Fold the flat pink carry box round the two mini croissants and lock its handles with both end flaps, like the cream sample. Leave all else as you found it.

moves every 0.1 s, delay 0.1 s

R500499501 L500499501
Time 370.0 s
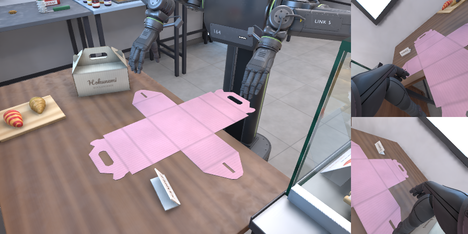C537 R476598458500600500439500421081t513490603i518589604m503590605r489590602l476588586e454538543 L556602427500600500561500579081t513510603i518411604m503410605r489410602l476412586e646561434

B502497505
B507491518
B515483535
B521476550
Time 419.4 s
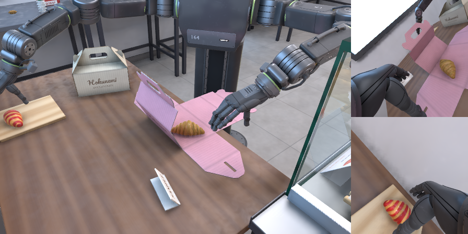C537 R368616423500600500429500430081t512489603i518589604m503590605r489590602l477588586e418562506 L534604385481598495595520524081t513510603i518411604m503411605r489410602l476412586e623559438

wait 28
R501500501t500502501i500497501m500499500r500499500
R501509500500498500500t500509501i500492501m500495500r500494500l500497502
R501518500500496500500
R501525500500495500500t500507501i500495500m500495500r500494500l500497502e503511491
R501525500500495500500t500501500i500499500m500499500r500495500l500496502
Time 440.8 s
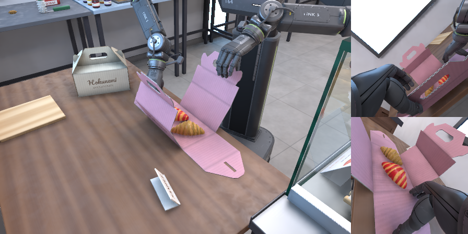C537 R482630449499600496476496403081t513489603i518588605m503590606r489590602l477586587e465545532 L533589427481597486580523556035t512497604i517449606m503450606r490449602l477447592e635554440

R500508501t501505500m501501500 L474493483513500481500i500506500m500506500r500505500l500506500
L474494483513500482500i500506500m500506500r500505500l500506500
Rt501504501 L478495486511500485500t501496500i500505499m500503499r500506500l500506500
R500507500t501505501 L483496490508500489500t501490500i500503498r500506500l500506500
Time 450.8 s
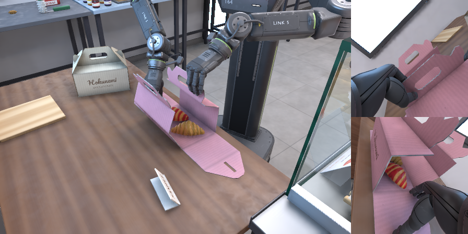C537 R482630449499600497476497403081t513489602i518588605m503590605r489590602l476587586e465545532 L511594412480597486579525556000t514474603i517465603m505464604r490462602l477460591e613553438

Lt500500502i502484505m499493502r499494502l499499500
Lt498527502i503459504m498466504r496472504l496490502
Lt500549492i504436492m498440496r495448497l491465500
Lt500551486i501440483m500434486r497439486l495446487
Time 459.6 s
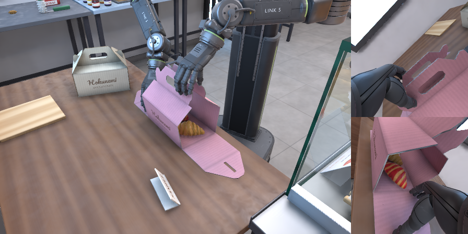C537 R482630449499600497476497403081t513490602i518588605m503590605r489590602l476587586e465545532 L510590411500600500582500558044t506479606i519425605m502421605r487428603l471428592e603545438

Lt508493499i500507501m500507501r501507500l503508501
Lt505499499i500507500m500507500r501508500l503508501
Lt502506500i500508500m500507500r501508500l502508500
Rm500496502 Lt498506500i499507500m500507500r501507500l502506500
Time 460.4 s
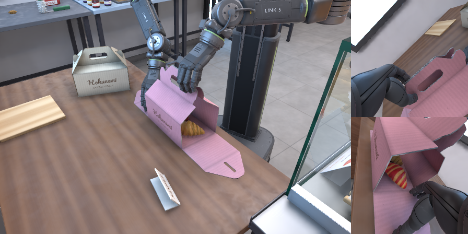C537 R482630449499600497476497403081t513490602i518588605m503590605r489590602l476587586e465545532 L510590411500600500582500558024t511475604i518440606m503438606r489444603l476442593e603544438

R500506502t500511504i500497501m500495501r500497500l500497501 Lt500494499i500506499m500506499r500507499l500502499
R500494506t500511503i500495501m500491500r500492500l500496502 Lt501492499r501507498
R500479512t500510502m500489500r500490500l500496502 Lt502491498r501507498
R499463519497500501500i500498500r500496500l500497501e487476523 Le499499500
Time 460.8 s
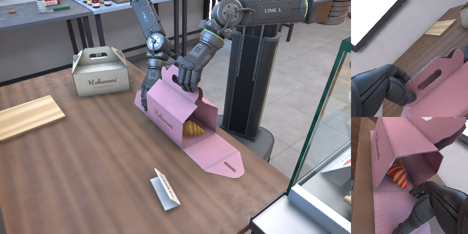C537 R482629450499600497476497403081t513493604i518585606m503588606r489586603l477583588e465544532 L509590411500600500582500558014t510473604i518447605m503446605r489449602l477445591e603545438

R499454525494500502500i500501499r500496500 Lt501496499r501503499
R498462529488501504500 Lt501500499r500499499
R497475531483501505500
R495486531479502506500i500504498 Lt500505501r499497501
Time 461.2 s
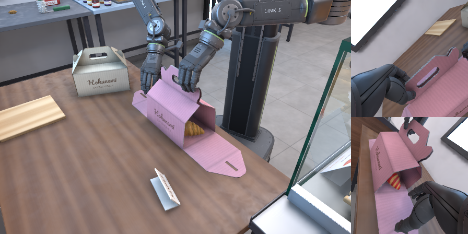C537 R481617457497600491476490403066t513500605i517579607m503579605r489580603l478577591e459537543 L509590411500600500582500558010t511469604i518448605m503446605r490451601l477446591e603544438

R495491530478502506500t500504501i500506499m500499500 Lt500508502r499496502
R495492530477502506500t500512501i500502500m500497500 L501505501t500510502
R495492530477502507500t500499500i500502499m500500499e497527546 L501510501t500506501r500499500
R496494525480502506500t500497499i500500499m500501500 L501511500t500499500r500501499
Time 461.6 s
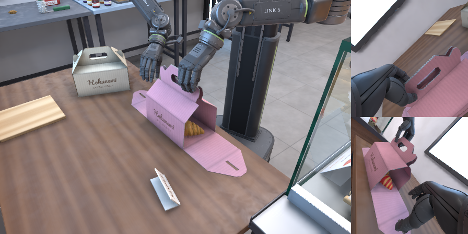C537 R479612466490594466475465410064t513503605i517583606m503578605r489579603l478577591e454547561 L509590411500600500582500558017t511477605i518448605m503446605r489447603l477446591e603544438

R498496516i500501499 L501508500t500495499
Rt500497499i500503498 Lt500494499
Lt501491499i500500501
Ri500504498 Lt502490498
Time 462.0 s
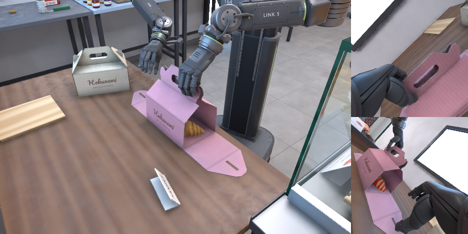C537 R477610472484586451476449418066t513501605i517579607m503579605r489579603l478577591e454552571 L509593411500600500582500558017t511476605i518448605m503446605r489448602l477446591e603546438

Rt500507501i500505499m500498500 Lt502490498
Rt500499500i501507498m500499500 L501499501i499502500
Rt500499500i501503498 Lt501497499i499503499
Ri500501499m500501500 Lt501502500i499502499
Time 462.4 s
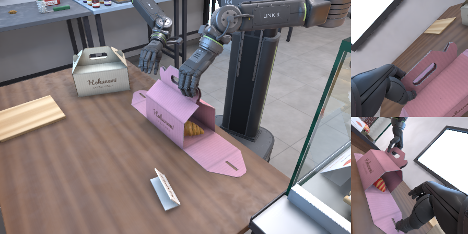C537 R477610472484586451476449418064t513503605i517582606m503578605r489579603l478578591e454552571 L509594411500600500582500558010t513469604i518447606m503446605r489448602l477446591e603546438

hold
Lt500505501i501500500
Lt500507501
Rt500501500i500505498 Lt499508501i502500499
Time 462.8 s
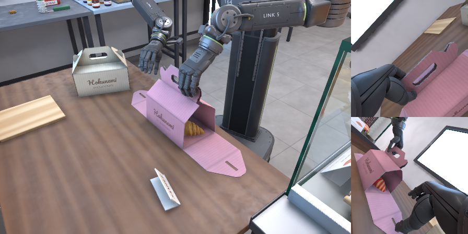C537 R477610472484586451476449418066t513500604i517579607m503579605r489579603l478578591e454552571 L509594411500600500582500558012t513471604i517448606m503446605r489448602l477446591e603546438

Rt500509501i500503500m500498500 Lt499507501i501500499
Rt501517500i500499500m500495500 Lt500500501
Rt501520500i500495501m500494500 Lt501496500i499500500
Rt500493499i501503499m500502500
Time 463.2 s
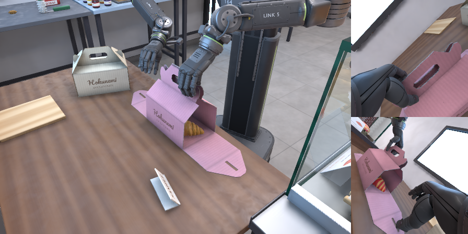C537 R477610472484586451476449418054t513511605i517580607m503576605r489579603l477578590e454552571 L509594411500600500582500558020t512479605i519447605m503446605r489448602l477446591e603546438

Ri501500499m500504500 Lt501493498
Ri500500498 Lt501491497i499502500
Ri500498499 Lt502489496i499504500
Rt500497500 Lt502490497
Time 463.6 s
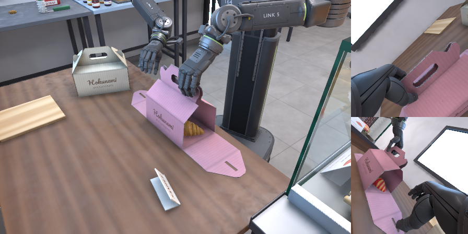C537 R477610472484586451476449418063t513503605i518579606m503578605r489579603l477579590e454552571 L509594411500600500582500558015t513474604i518447605m503446605r489448602l477446591e603546438

Lt501493498i500505500
Lt500498500
Lt499504502i501503499
hold
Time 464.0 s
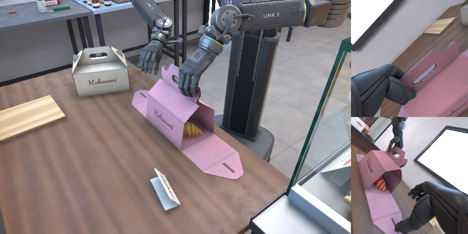C537 R477610472484586451476449418066t513500604i518578606m503579605r489579603l477579590e454552571 L509594411500600500582500558008t514468603i517449606m503446605r489448602l477446591e603546438

R500498502498500501500 L501500501t499505501i500496500
R498497508493500502500 L500503500t499506501
R495495514488501503500 L500506500t499507501i500495500
R492494520482501505500 L500505500t500502500i500499499
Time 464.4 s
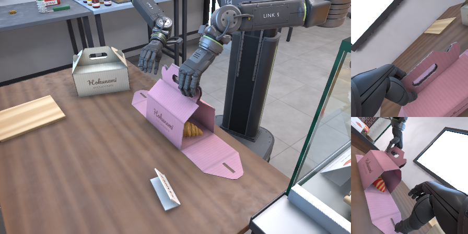C537 R477610473484584449477446419066t513500604i518578605m503579605r489579603l477579590e454553573 L509594411500600500582500558015t512474605i518447606m503446605r489448602l477446591e603546438

R491494520481501505500 Lt500498500i500501500
R495495514 Li500502500
R499498507493500502500 Lt501494499
Lt502492498r501501500
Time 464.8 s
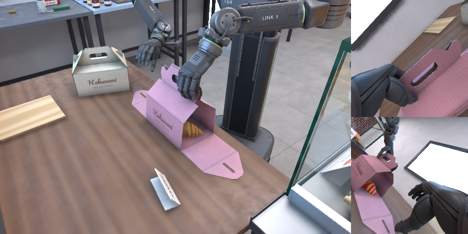C537 R474608478479572434479431431066t513500604i518578605m503579605r489579603l477579590e456556581 L509595410500600500582500558018t512476605i518447606m503446605r489448602l477446591e602547439

Lt502491497
R501499500500500500500 Lt502491497i500502499
R501499501 Lt501494498i500503499r500502501
Lt501499500i500504499
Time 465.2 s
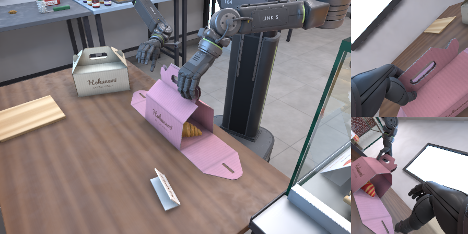C537 R474608479478570432479429433066t513500604i518578605m503579605r489579603l477579590e456557582 L509595410500600500582500558011t513470603i518447605m503446605r490448602l477446591e602547439

Lt500504502
Lt499508503i500503500r499501499
Lt499504501i500498500m500505500r500506499l500504500
Lr500506499
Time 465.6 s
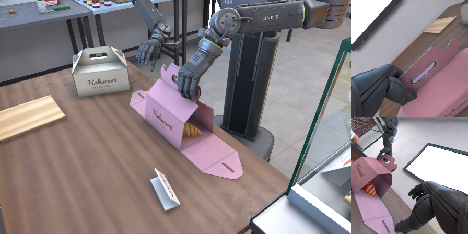C537 R474608479478570432479429433066t513500604i518578605m503579605r489579603l477579590e456557582 L509595410500600500582500558013t513473605i518450605m503446605r490450603l477446591e602547439

Lm500505500l500505500
Lm500505500r500499500l500504500
Li500499500m500505500l500504500
Lm500505500l500504500
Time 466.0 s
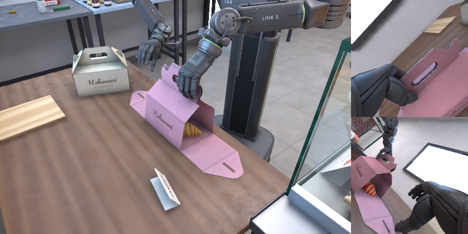C537 R474608479478570432479429433066t513500604i518578605m503579605r489579603l477579590e456557582 L509595410500600500582500558014t513476605i518447605m503452605r489453603l477451591e602547439

Lt500493498i500501500m501501499r500501499l500501500
Lt501484495i500506499m501502498r500503499
Lt502476491i499510497m501504497
Lt502479491i499510496m500507496
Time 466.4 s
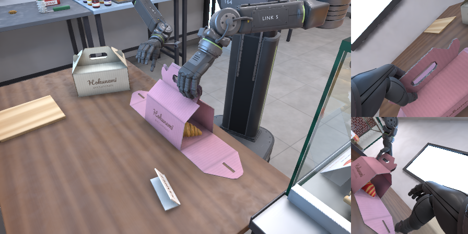C537 R474608479479570432479429433066t513500604i518578605m503579605r489579603l477579590e456557582 L509595410500600500582500558009t513472604i518448605m503453605r489453602l477453591e602547439

Lt502485494i499507497m500510495r501504499l500501500
Lt501488495i500508497r501502499
Lt501487495r500502499
Li500508497l500501500
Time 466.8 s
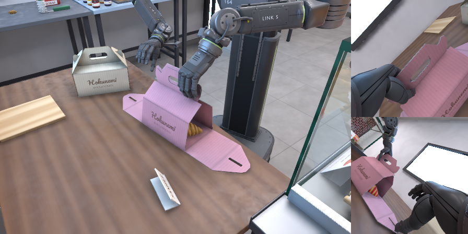C537 R474608479479570432479429433066t513500604i518578605m503579605r489579603l477579590e456557582 L509595410500600500582500558000t513465602i517452604m503455604r490456601l477454591e602547439

Lt501486494
hold
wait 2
L502498501
L503498502
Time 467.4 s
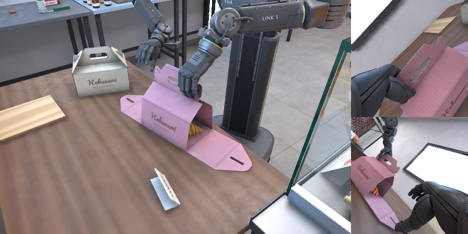C537 R474608479479570432479429433066t513500604i518578605m503579605r489579603l477579590e456557582 L509595410500600500582500558000t513465603i517452604m502455604r489457601l477454591e602547439

hold
Lt500486494i500509497m502509496l500501500
hold
hold
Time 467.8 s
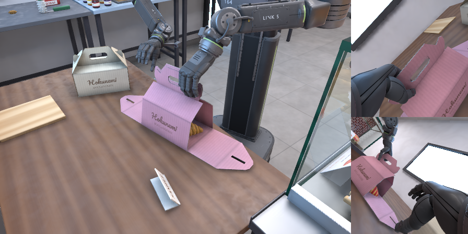C537 R474608479478570432479429433066t513500604i518578605m503579605r489579603l477579590e456557582 L509595411500600500582500558000t514465603i517452604m504456605r489457601l477455591e603547439

Lt498494497i500501499m500501499r500494501l500497500
Lt496507499i499495500m499495500l500496500
Li498495500r500494501l500495500
Lt497508499i498495500m499495500r500496501l500494500
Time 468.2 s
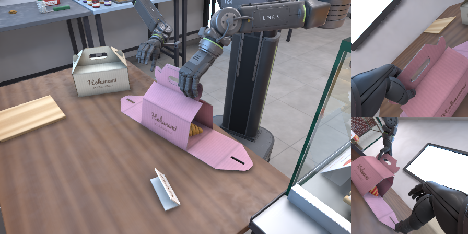C537 R474608479479570432479429433066t513500604i518578605m503579605r489579603l477579590e456557582 L509595411500600500582500558004t512468602i517450604m504453605r489452602l477452591e603547439

Lt499507499i500495499m499495499l500494500
Lt501503500i501497499m500495499
L501499500t503498501i501499499m501498500r500499500
Lt501494501i501501500
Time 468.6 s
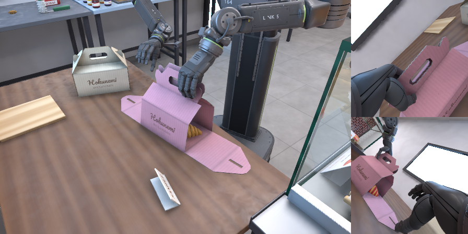C537 R474608479478570432479429433066t513500604i518578605m503579605r489579603l477579590e456557582 L509595411500600500582500558018t511476602i516445603m503447604r489449602l477446591e603547439

Lt500493501m501501501
Lt500491500m500501500
Lt501490499
Lt503488498i500502500m500502500
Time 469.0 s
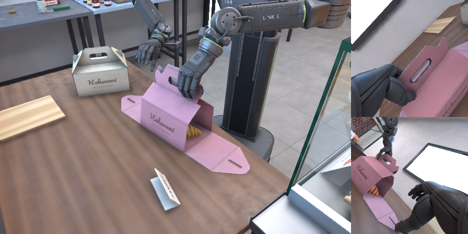C537 R474608479479570432479429433066t513500604i518578605m503579605r489579603l477579590e456557582 L509595411500600500582500558012t512470603i517445603m504447605r489448602l477446591e603547439

Lt503490496i500503499
Lt502498499i500504499m500504500
Lt500508500i500505498m500504498
hold
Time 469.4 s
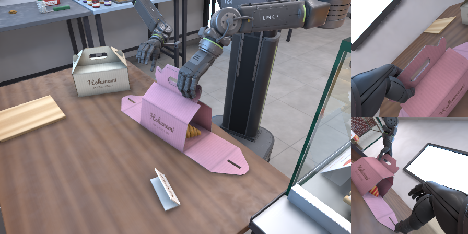C537 R474608479479570432479429433066t513500604i518578605m503579605r489579603l477579590e456557582 L509595411500600500582500558004t514464602i517447603m504449605r489448602l477446591e603547439

L501500501i500498501m500498500
L501504501t500504501i500494502
L501508501t500501500i499492502
L502507501t500498499i500498500
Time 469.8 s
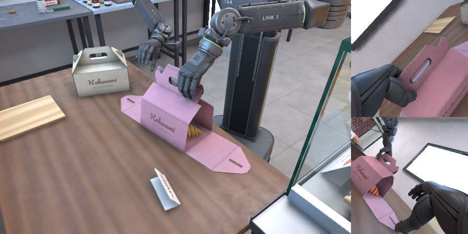C537 R474608479478570432479429433066t513500604i518578605m503579605r489579603l477579590e456557582 L509596411500600500582500558013t513472603i517445604m504448605r489448602l477446591e603547439

Lt500497500i500502500
L501501501t501494499i500503499m500501500
Lt501492498m500502499
L501500500t502491497i500501499
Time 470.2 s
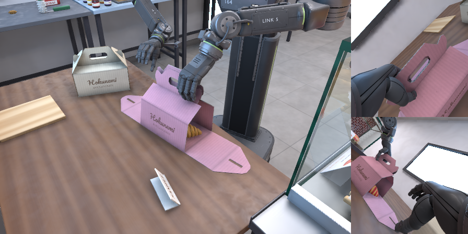C537 R474608479478570432479429433066t513500604i518578605m503579605r489579603l477579590e456557582 L509597411500600500582500558011t513470603i517445604m504447605r489448602l477446591e603548439

Lt502492497m500503499
hold
L501499501t501498499
Lt500503500m499501500
